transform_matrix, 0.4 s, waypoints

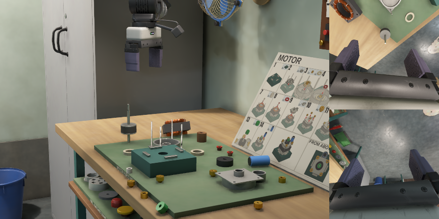R 418 -300 360, 0 0 -100, 0 -100 0, 94. L 265 363 238, 0 0 -100, 48 -88 0, 94. Base. Camera 1561 -237 418, -87 44 -21, 45 89 0
right matrix: 1.000 0.000 0.000 0.418 0.000 -1.000 0.000 -0.300 0.000 0.000 -1.000 0.360; gripper: 0.094
left matrix: 0.876 0.482 0.002 0.265 0.482 -0.876 0.002 0.363 0.003 -0.001 -1.000 0.238; gripper: 0.094
base: 0.000 0.000 0.000

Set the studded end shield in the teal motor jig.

right matrix: 1.000 -0.001 0.001 0.419 -0.001 -1.000 0.000 -0.300 0.001 0.000 -1.000 0.361
left matrix: 0.876 0.482 0.003 0.266 0.482 -0.876 0.003 0.363 0.003 -0.001 -1.000 0.238
base: 0.070 -0.003 0.147
